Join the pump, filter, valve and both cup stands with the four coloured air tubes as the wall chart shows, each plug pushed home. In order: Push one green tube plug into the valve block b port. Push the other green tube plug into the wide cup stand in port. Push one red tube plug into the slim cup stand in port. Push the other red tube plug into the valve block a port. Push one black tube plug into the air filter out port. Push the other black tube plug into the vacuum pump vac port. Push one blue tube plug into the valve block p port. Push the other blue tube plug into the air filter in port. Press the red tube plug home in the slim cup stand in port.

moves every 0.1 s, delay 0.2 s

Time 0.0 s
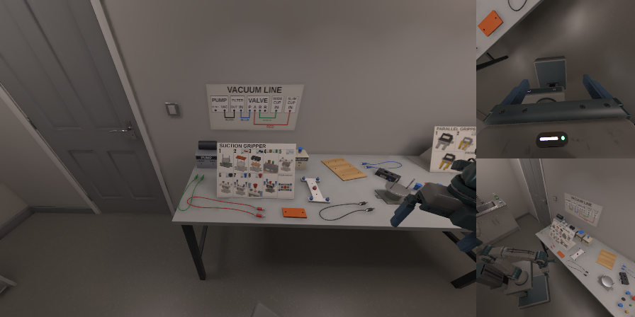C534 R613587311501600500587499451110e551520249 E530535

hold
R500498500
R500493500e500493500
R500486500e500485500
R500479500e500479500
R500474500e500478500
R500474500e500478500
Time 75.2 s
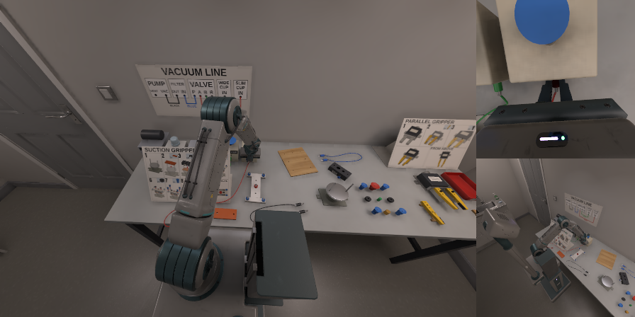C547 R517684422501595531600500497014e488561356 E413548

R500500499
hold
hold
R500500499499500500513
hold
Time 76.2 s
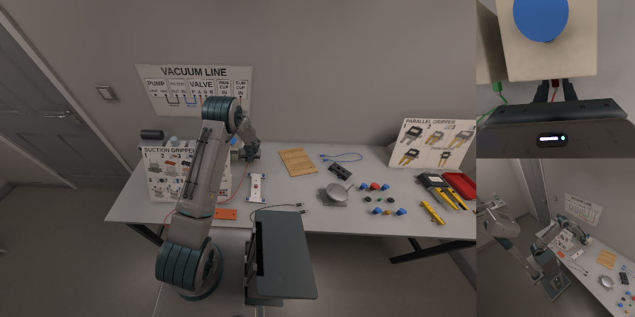C547 R517684421501595531600500497027e489560355 E413548

R497481477500506501500
R496479468500510502503
R495476458500514502500
R493476452500517502500
R493477451500518502500
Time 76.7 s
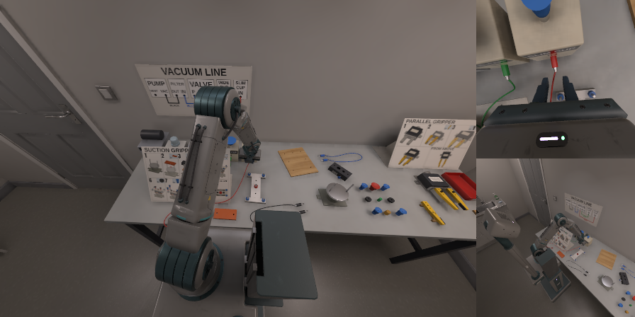C547 R515675409503595531599502485030e487550347 E413548

R492480455499517502500
R491482459499516502500
R488486464499515501500
R486488467499515500500
R482491468498515500500
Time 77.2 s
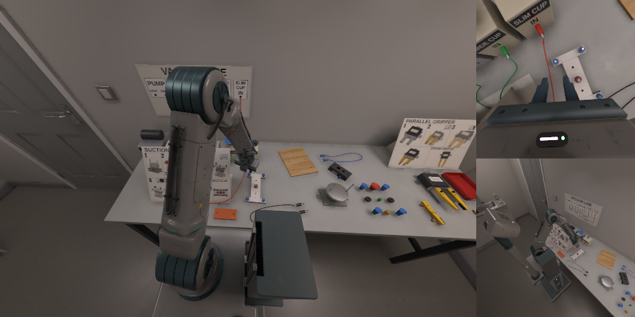C547 R511664385509595530590505456030e481534331 E413548

R478492469498516499500
R474495471497516499500
R471497473496516498500e450498492
R470500477496515498500e449502493
R470501480496514498500e448507494
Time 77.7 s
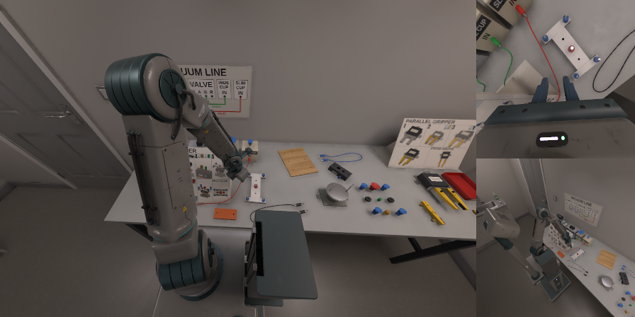C547 R500660369517596523574503432030e464528322 E413548

R468503481495514498500
R462506481495515498500
R456509480495518499500
R453512478495520500500
R452516476496520500500
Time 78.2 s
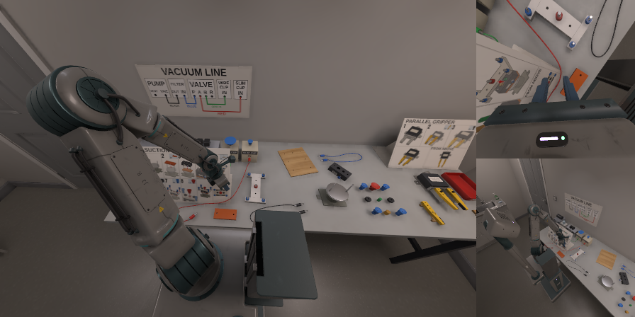C547 R480662356525597507549494413030e428534316 E413548

R452520475497521501500
R452523474498521501500
R454526474499521502500
R456527475500520502500
R461527477501519502500
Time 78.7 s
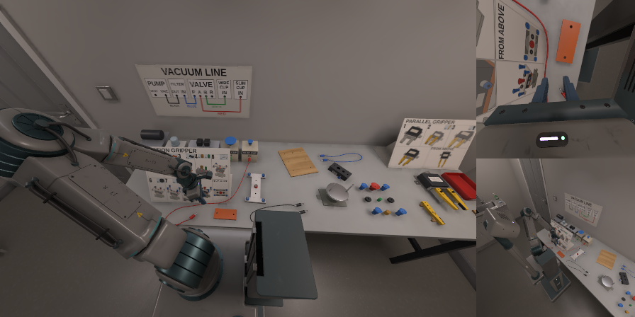C547 R457672344524597494517490402030e408545308 E413548

R468523481501516502500
R476518486501512501500
R485511492501507501500
hold
R499501499
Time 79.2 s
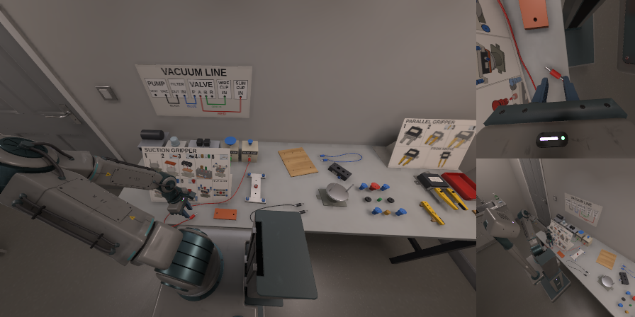C547 R440684334520597489489491401030e396554301 E413548

hold
hold
R501501500499495500503
R503502500499488500505e500501501
R505504501499482500500
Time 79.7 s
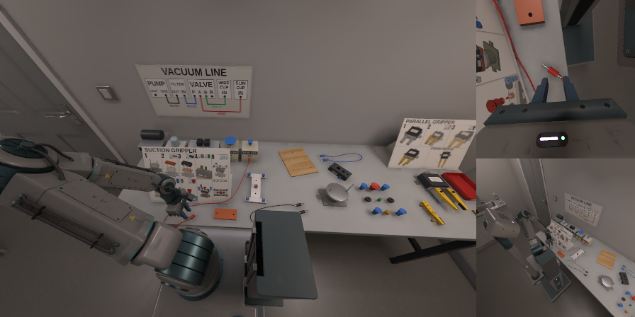C547 R439684333519598489488491401030e396555301 E413548

R505506500499478500500
R505506501499478500500
R504506501499482500500
R503508500500489500500
R502510500500494500503
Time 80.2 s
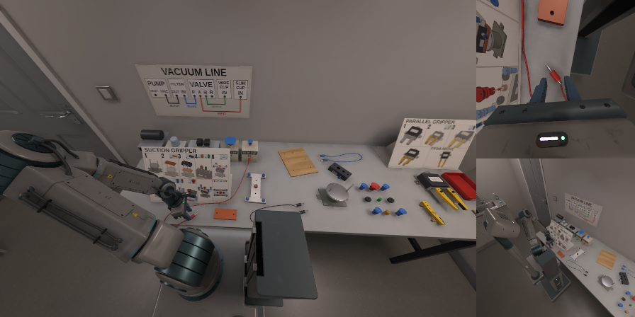C547 R441687334522597495523489403035e398554304 E413548

R501507500
hold
hold
hold
hold
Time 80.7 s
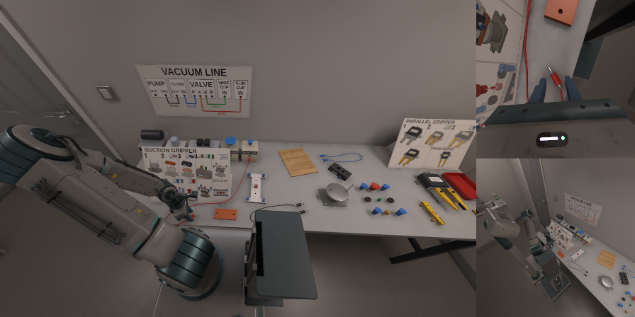C547 R442690334523597496530489405038e399555309 E413548

hold
R500501500
R500503500
R500504500
R500505500
R500505500
R500505500
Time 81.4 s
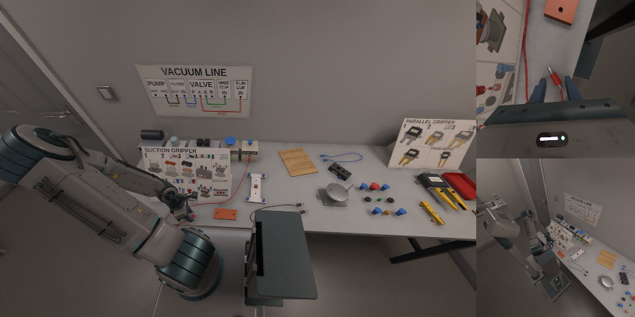C547 R442691334523597496530489405038e399555310 E413548

R500504500
R500500500
hold
hold
hold
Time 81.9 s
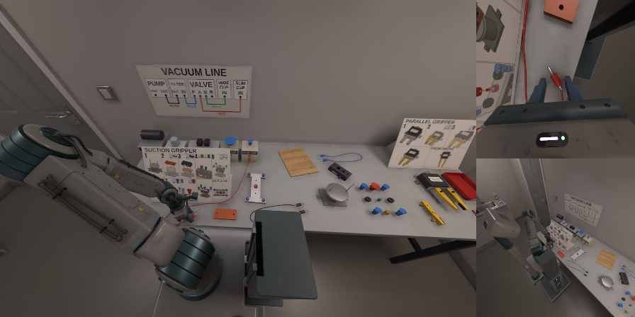C547 R442693334522597496530490405038e399556312 E413548

hold
hold
R500500500500500500462
hold
hold
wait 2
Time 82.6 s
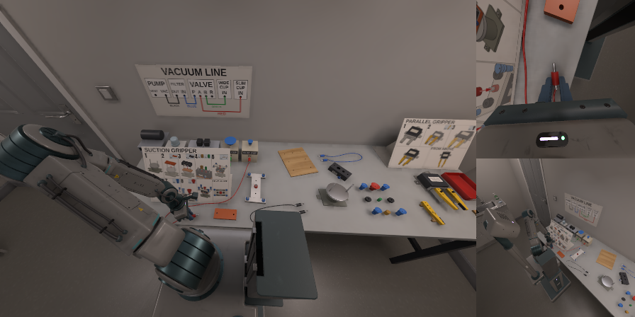C547 R442693334522597496530489405014e399556312 E413548

hold
R501488503498504499500
R503475506496507499500
R511462508495508498500
R520456510495508498500
R529453510496506499500e513482489
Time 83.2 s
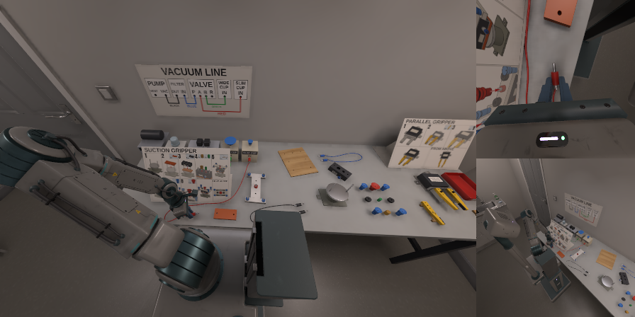C547 R442688335523597492525487404014e399555307 E413548

R534454509496504499500
R537455509497503499500
R538456510497503499500
R539457510
R540458510
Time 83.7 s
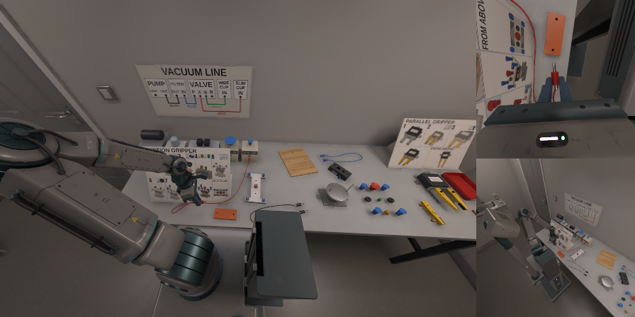C547 R459661341523596483515479403014e408542302 E413548

R541460510499498499500
R543461511500495500500
R544463512501493500500
R546464512502491500500
R547466512502490500500
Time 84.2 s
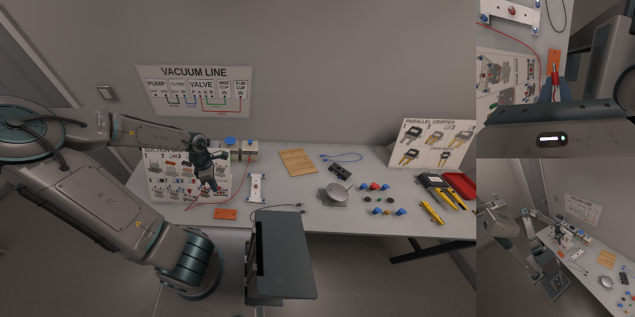C547 R478642346524595482517478404014e418535302 E413548

R547467513503489500500
R547467513504489500500
R547467512503489501500
R547467512503488501500
R547467513503488501500
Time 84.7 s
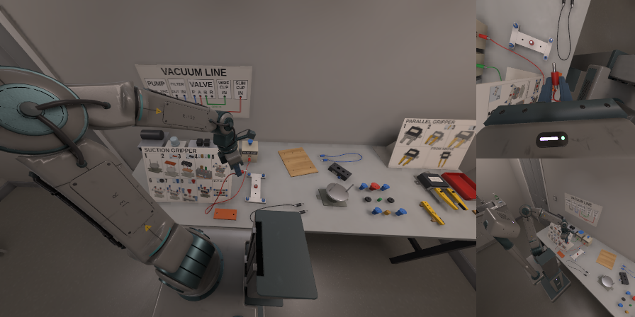C547 R503624353525596491534483408014e435526301 E413548

R546467512503489501500
R546467512503489501500e536494498
R544470514503489502500e529498507
R541473515503488503500e523502515
R531483522503485504500e518505525
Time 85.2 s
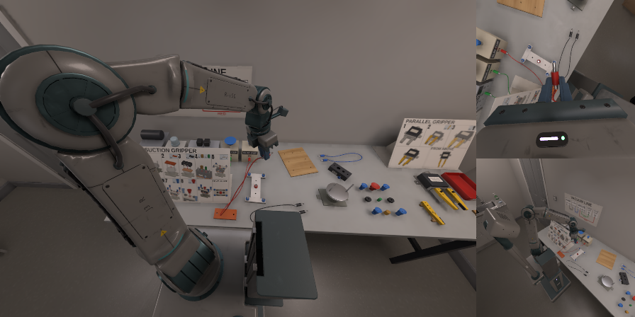C547 R528606359523597502553489416014e456520299 E413548

R520496531503481506500e517509533
R508510537503479507500e516512535
R492524539502479507500
R478533538501480508500
R471537537500481508500
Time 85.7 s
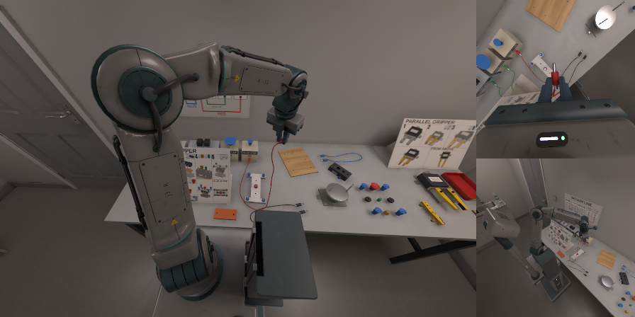C547 R541600373512599512576498436014e467523313 E413548

R471539536499482508500
R472539535499482507500
R471538535499482507500
R470538534498482507500
R469538532497482506500
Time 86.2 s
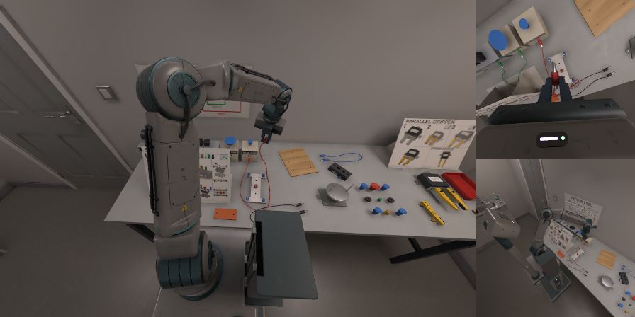C547 R528619392494599512593510466014e470532329 E413548

R467537529495484505500
R462535524494487503500
R458534518493490501500
R454531513493494500500
R452528508492497498500e471519515
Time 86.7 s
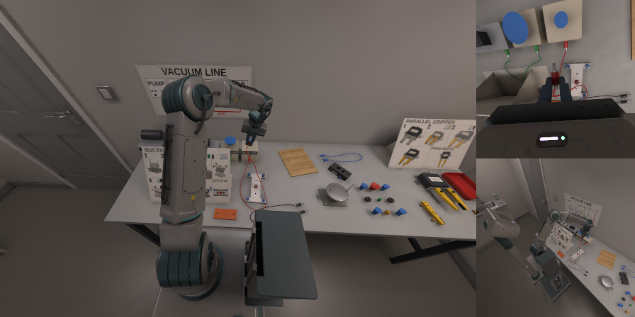C547 R510638408482598500598518494014e470546346 E413548

R452526504492499497500
R454523502492500496500
R458521501493501496500
R460520500493501497500
R461519500494501497500
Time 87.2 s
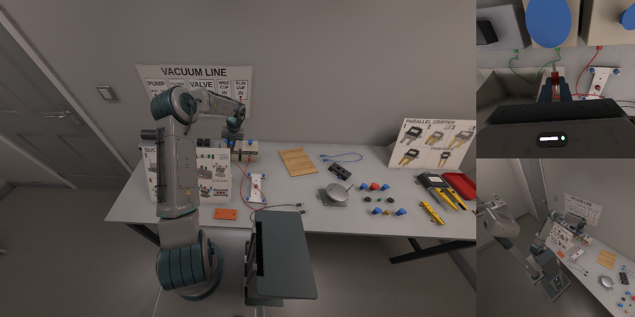C547 R486653412486598485599514497014e457556353 E413548

R463518501495501497500
R466516501496501497500
R468516501496501498500
R468516501498501498500
R469517501500501498500
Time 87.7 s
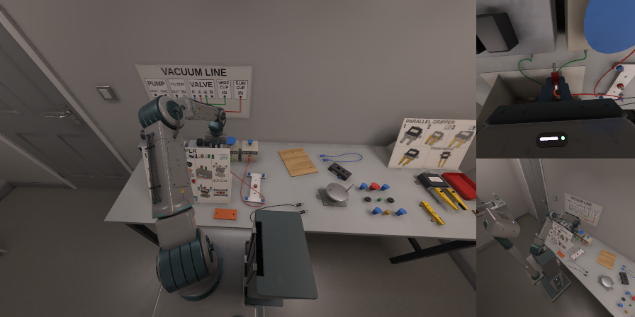C547 R466663413492596475600507495014e444563356 E413548

R470516502502500497500
R472516503504500497500e477509496
R474516503507500497500
R478515503511499498500
R483513503514498498500
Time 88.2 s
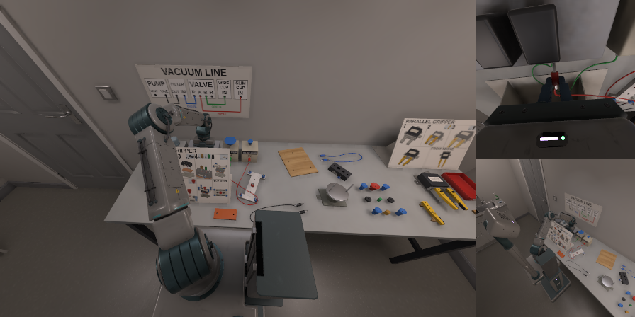C547 R450672413496597476600502494014e434569355 E413548

R487513503515499498500
R489513502514499498500
R493512501513499499500
R497510500510500499500
R499506500505500499500
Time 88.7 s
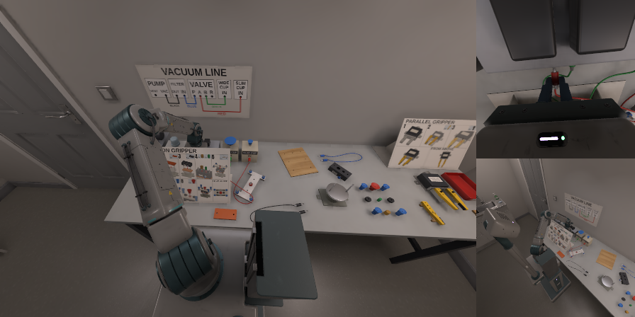C547 R440681415500600501600500496014e425566348 E413548

hold
hold
hold
R499500502501500501500
R498501505503500501500
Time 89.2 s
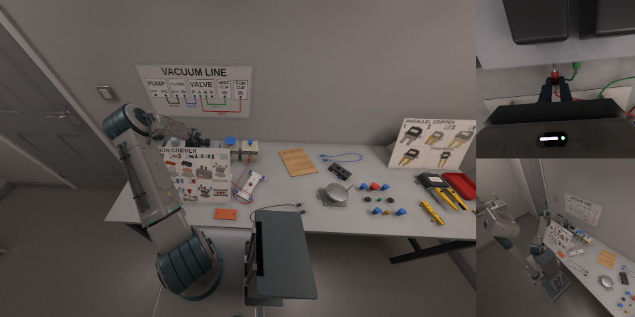C547 R440683415501600507600499496014e424565347 E413548

R499501505
R500500503502500500500
R500500502
hold
hold
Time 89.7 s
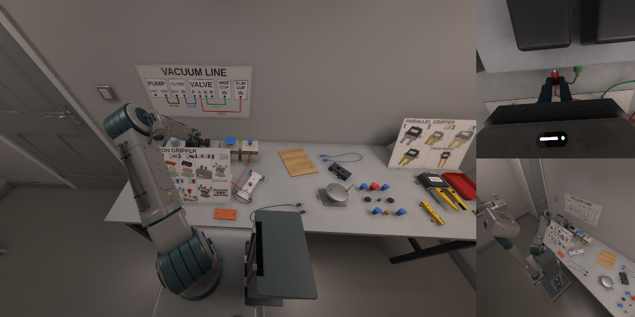C547 R439683417500599511600500496014e425565348 E413548

hold
R500500501501500500500
R500501503
R500501505502500500500
R500501505503500500500
R500500505503500500500
R500501506503500500500
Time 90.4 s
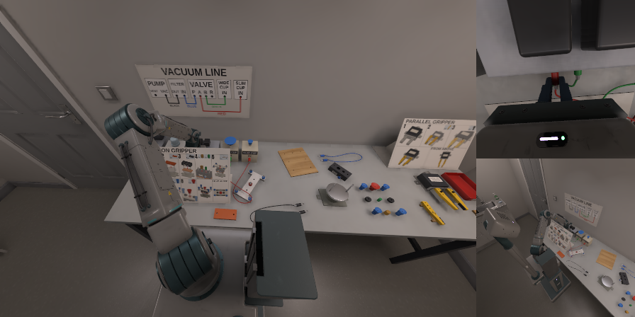C547 R439684418500599513600500496014e425565348 E413548

R500501507503499500500
R500501508503499500500
R500501508502500500500
R500500507
R500500509
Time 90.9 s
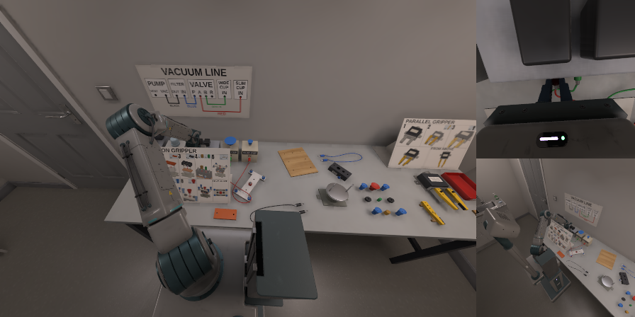C547 R439684421500598517600500497014e426566349 E413548

R500500510502500500500
R500501511
R500500509
R500500508
hold
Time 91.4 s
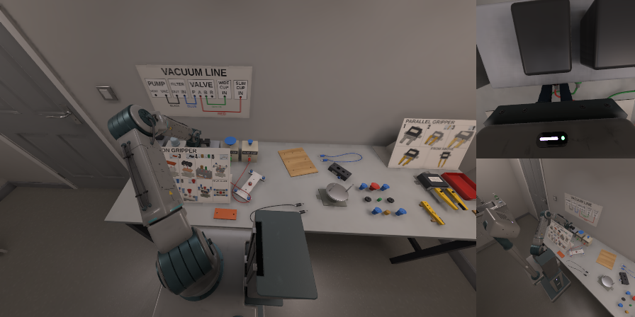C547 R439684423500598517600500496014e426567350 E413548

hold
R500500504501500500500
R500500500
R500500499
R500500499500499500500
hold
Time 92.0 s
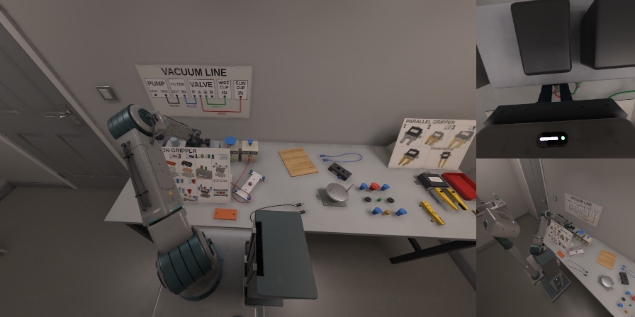C547 R439684422500598518600500496014e426566349 E413548

hold
R500500499500500500513
hold
hold
hold
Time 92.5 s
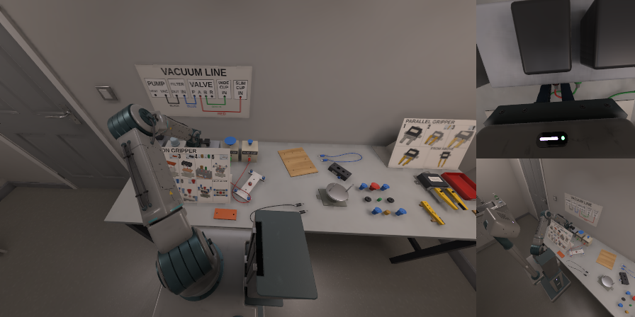C547 R439684422500598518600500497027e426566349 E413548

R500498500
R501492497499500500500
R503484495497500500500
R508478495494499501500
R513477497490498501497
R517479500487497501500
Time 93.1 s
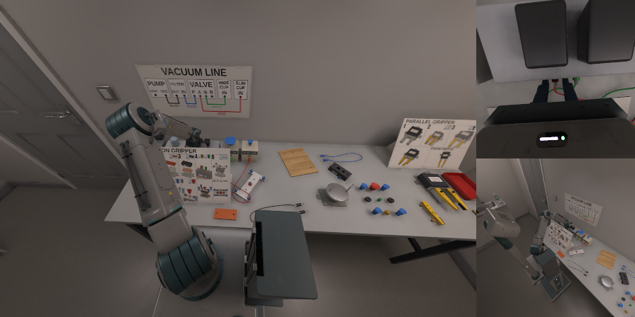C547 R440681421500599516600500497027e426564348 E413548

R517481501486497501500
R519481502485497501500
R520481501485496501500
R521480501485496501500
R523478500485495501500
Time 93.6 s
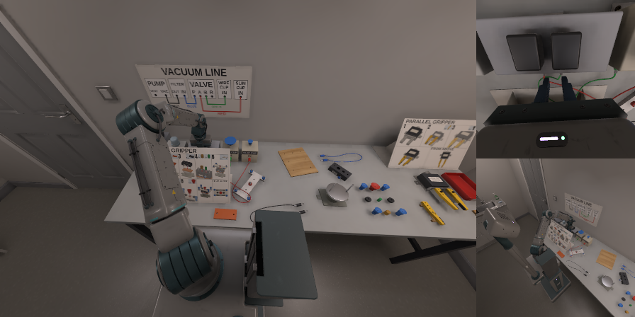C547 R448669421498600494600502502024e433565352 E413548

R530474497485493501500
R538470492486490502500
R543470487491487502500
R544472482497486502500
R543475477503485503500e511467483
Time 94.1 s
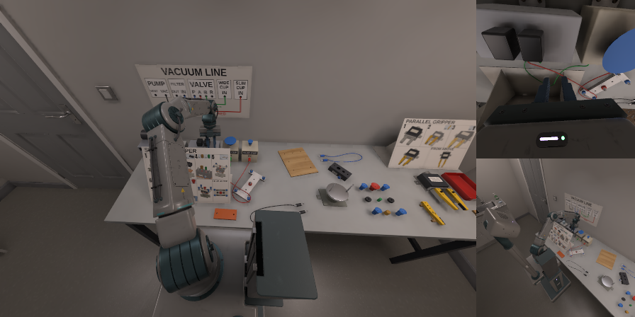C547 R463656420500595467599505513024e445569359 E413548

R543479474508484504500
R541483471511483506500
R539488468512483507500
R534494467511483506500
R527501467509484505500
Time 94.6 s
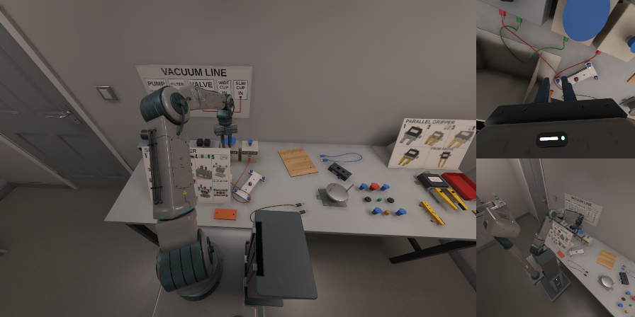C547 R486645408502597474591509541024e453552350 E413548

R520507469507485504500
R516510471505486503500
R512513472504487503500
R509516473504487502500
R507519473503488501500
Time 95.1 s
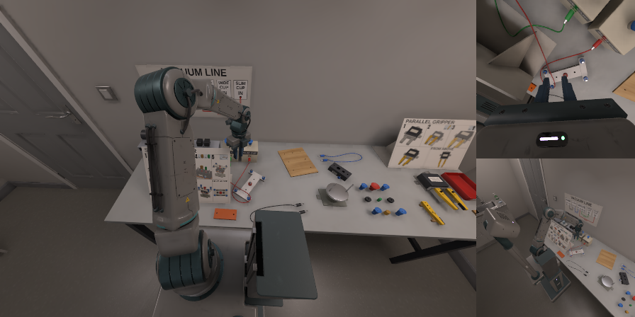C547 R500646391497599490574509566024e464537336 E413548

R505521472502488500500
R503525470502487500500
R502529468503485500500
R501534465503485499500
R500536464503484498500
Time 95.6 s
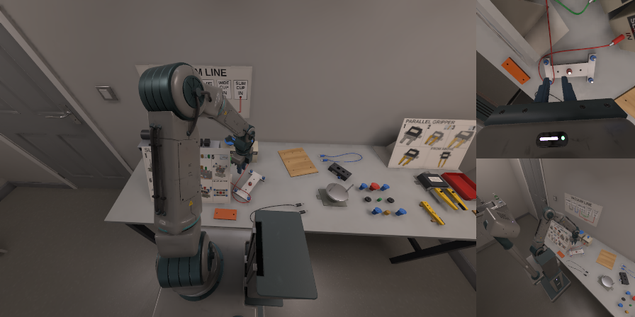C547 R504657377497600494556506582024e470534332 E413548

R499535465502485499500
R500532468502486499500
R500525475502489499500
R499517483502492500500
R499508491501496500500
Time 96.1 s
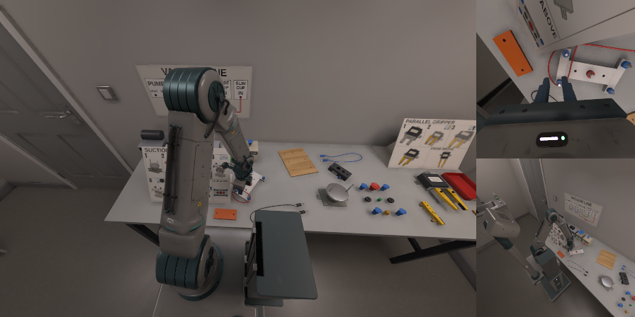C547 R504675359500600499531501595024e481536333 E413548

hold
hold
hold
R499504501500505500500
R498507502500510500496
